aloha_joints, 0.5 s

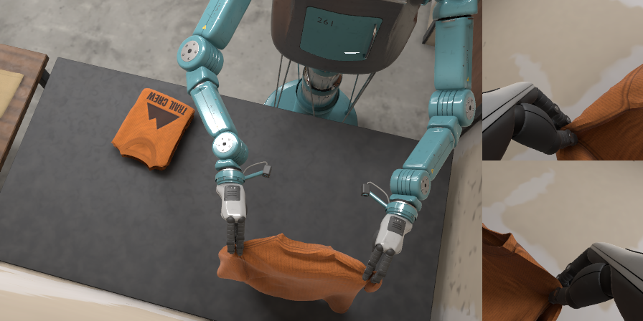R joints 70 24 -56 67 -11 -24 69, 762 -147 458, 83 17 -53, 52 11 85, 0, tips 16 40 126, 22 52 126, 4 48 125. L joints 62 16 -37 67 -2 -22 41, 762 143 459, 83 -17 -53, -52 10 -85, 0, tips 16 -36 125, 22 -49 125, 4 -47 125. Torso joints 439. Base. Camera 901 -85 1528, -30 -8 -95, -21 98 -2
[1.087, 0.275, -0.640, 1.168, -0.029, -0.390, 0.707, 0.00, 0.016, -0.036, 0.125, 0.022, -0.049, 0.125, 0.004, -0.047, 0.125, 1.230, 0.410, -0.985, 1.169, -0.191, -0.414, 1.198, 0.00, 0.016, 0.040, 0.126, 0.022, 0.052, 0.126, 0.004, 0.048, 0.125, 0.439, 0.000, 0.000, 0.000]

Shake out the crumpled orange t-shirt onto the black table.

[0.928, 0.403, -0.658, 1.463, 0.036, -0.503, 0.706, 0.00, 0.021, -0.076, 0.104, 0.017, -0.023, 0.111, 0.005, -0.035, 0.117, 1.126, 0.574, -1.035, 1.471, -0.146, -0.520, 1.221, 0.00, 0.020, 0.082, 0.102, 0.018, 0.024, 0.111, 0.005, 0.035, 0.117, 0.439, 0.000, 0.000, 0.000]
